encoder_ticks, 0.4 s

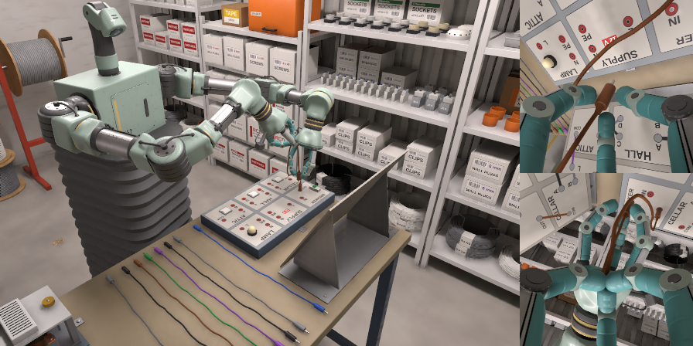R joints 83 1 -66 84 -144 91 88, 576 179 307, 38 52 -77, -81 59 0, 0, tips 0 -9 134, 7 4 133, -6 4 134. L joints 80 35 -71 67 -117 111 76, 596 210 189, -7 -38 -92, 14 91 -39, 23, tips 0 19 146, 17 -10 147, -17 -10 147. Torso joints 447. Base. Camera 1012 -833 841, -41 76 -50, 88 47 -1
2993,2058,1294,3008,406,3081,3049,0,0,-9,134,7,4,133,-6,4,134,2955,2451,1241,2806,714,3307,2909,23,0,19,146,17,-10,147,-17,-10,147,447,0,0,2048

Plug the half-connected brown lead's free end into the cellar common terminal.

2992,2059,1294,3009,406,3081,3049,0,0,-2,129,-2,-2,127,4,-2,127,2949,2450,1245,2820,712,3300,2926,0,0,12,146,10,-6,146,-10,-6,147,447,0,0,2048
